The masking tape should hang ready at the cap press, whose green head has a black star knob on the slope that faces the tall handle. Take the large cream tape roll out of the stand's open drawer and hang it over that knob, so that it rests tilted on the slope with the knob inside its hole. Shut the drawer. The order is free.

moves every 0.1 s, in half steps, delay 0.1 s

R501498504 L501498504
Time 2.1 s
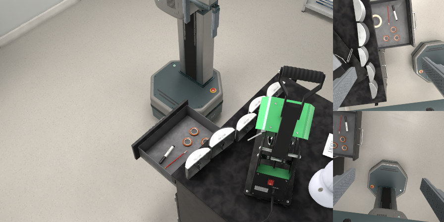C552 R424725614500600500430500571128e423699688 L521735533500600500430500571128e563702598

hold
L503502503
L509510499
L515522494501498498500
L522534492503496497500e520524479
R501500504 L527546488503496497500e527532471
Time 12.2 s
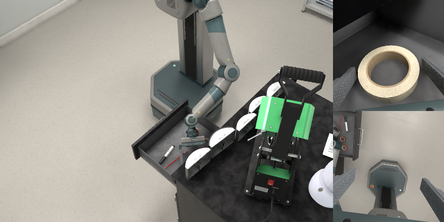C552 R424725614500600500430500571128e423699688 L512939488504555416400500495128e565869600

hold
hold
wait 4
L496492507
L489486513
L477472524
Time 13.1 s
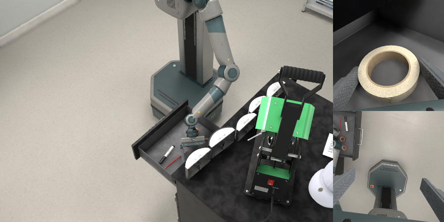C552 R424725613500600500430500571128e423699688 L511939489504555416400500495111e565869600

L468456534
L454434548
L446416556
L445406558e510496501
L449408552e506496496
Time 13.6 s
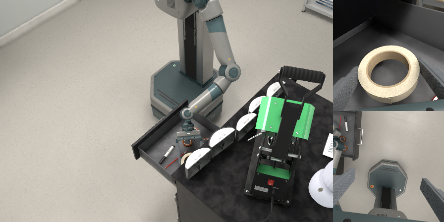C552 R424725614500600500430500571128e423699688 L503929496504555417400500495111e567869602

L460424544e502496494
L470444532
L483464520
hold
hold
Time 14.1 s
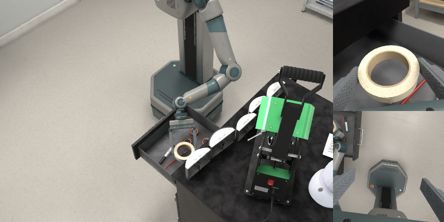C552 R424725614500600500430500571128e423699688 L497917503504555416400500495111e567869601

hold
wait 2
R501492504e500496494 L499490502e498492499
R501480504e500484494 L499478502e498480499
R501464504e500468494 L499462502e498464499
R500448506e503456492 L499444502e498452499
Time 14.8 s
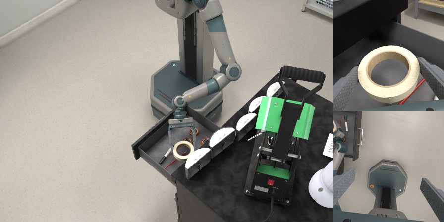C552 R424723613500600500430500571128e423697688 L496915503504555416400500495111e567866601

R500434506e511450487 L501430503e501442498
R500426506e523444487 L501424503e501440496
R501430504e519444487 L501430503e501440498
R501436504e509444491 L499436502e498440499
R501440504e501446492 L499438502e496442499
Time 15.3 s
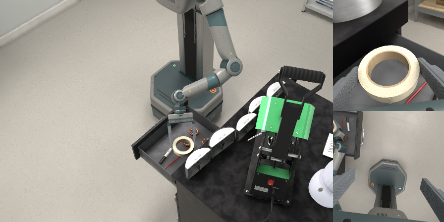C552 R424711614500600500430500571128e426685687 L497902503504555416400500495111e568855601

R499442504e496448492 L499438502e496442499
R499440504e503446491 L499436502e498442499
R501440504e501446492 L499438502e498442499
R501440504e498446493 L501438503e498442499
R503440505e496446492 L501438503e498440499
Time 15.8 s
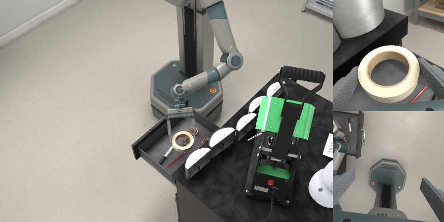C552 R424699613500600500430500571128e426674687 L496891503504555416400500495111e568843601

R500440506e500446494 L501436503e498440499
R498444506e494448494 L499440502e496442499
R498452506e485448499 L499450502e496444501
R501468504e485462499 L499466502e495460503
R501482504 Le496476501
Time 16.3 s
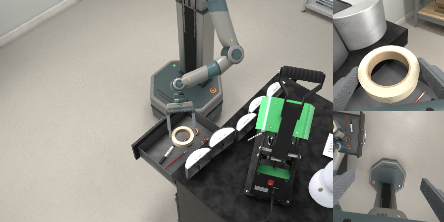C552 R424689613500600500429500571128e424663688 L497880503504555416400500495111e568832601

hold
hold
hold
hold
hold
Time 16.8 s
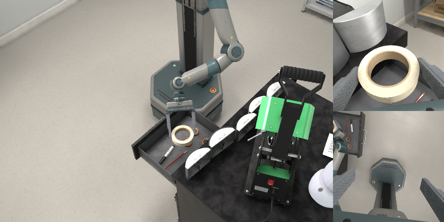C552 R424687613500600500430500571128e423661688 L496879503504555416400500495111e567831601

hold
L501486503
L504474499501502496500
L509452497504502495500
L515432494509502492500
L522408491512502489500
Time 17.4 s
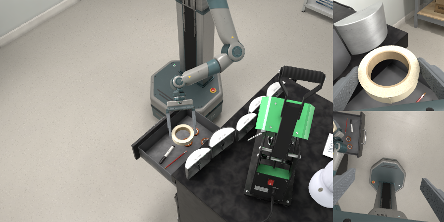C552 R424687613500600500430500571128e423661688 L497875503504556417400501496111e569829599

L530388485515502486500e523440442
L537376479515502486500e528428435
L547370473515502486500e530422436
L556372464514502490500e534420442
L565376458513502492500e539418448
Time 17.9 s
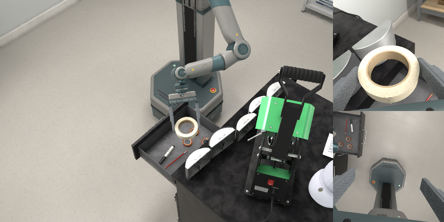C552 R424687613500600500430500571128e423661688 L504854498508563423401510498111e575816588

R500498506 L571380452510500495500e542416455
L576382449509500497500
L579384446508498496500
L582384445508498496500
L582386445508498496500
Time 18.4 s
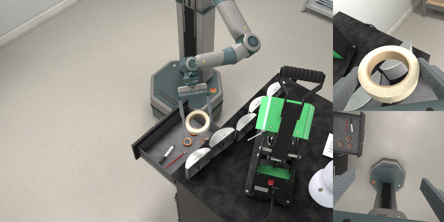C552 R424687613500600500430500571128e423661689 L518832488510568427401514499111e584799580

L582384445507498498500
L582384445507500498500
L581384447507500498500
L581384447507500498500
L581386447507498498500
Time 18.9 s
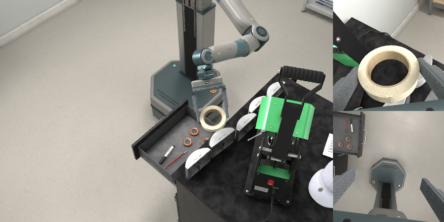C552 R424687613500600500430500571128e423661689 L534810477512572431401516500111e590783575

L582386445507498498500
L582386445507498498500
L585388448508498496500
L586390451508496496500
L593396455508494494500
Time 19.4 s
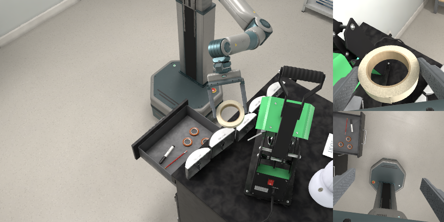C552 R424687613500600500430500571128e423661689 L550789465513576436401517500111e588771570

L602404460511490493500
L613416466514484490500
L623426473517480487500
L631436480518476485500
L632442485518474483500
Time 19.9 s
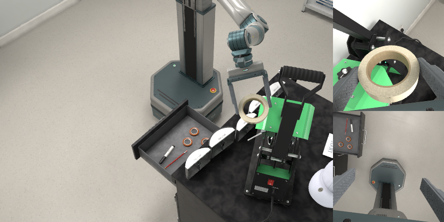C552 R424687613500600500430500571128e423661689 L571772457522581445403522493111e579760563

L620450489516474484500
L603458494515476486500
L577466498510482489500
L554474501508488490500
L531482502
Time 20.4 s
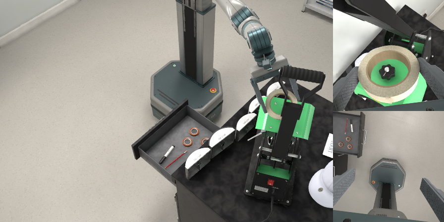C552 R424687613500600500430500571128e423661689 L592764454536584459407531482111e568745559

hold
hold
hold
hold
hold
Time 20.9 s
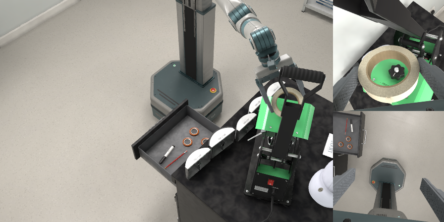C552 R424687613500600500430500571128e423661689 L595763454539583461408534481111e567743558

hold
L499496508
L499496510
hold
hold
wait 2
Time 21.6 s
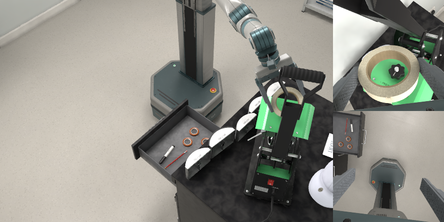C552 R424687613500600500430500571128e423661689 L595763454539583461408534481111e567744558

L500506506
L503516503
L508538501
L511556497
L511570497
L511576497
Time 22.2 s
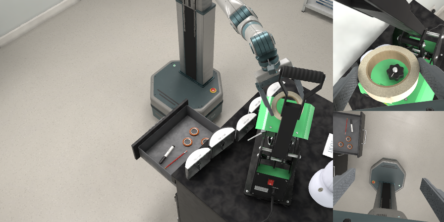C552 R424687613500600500430500571128e423661689 L596771453539583461408534481111e569748559

L509572499
L506564502
L503552503
L500542506
L500528506
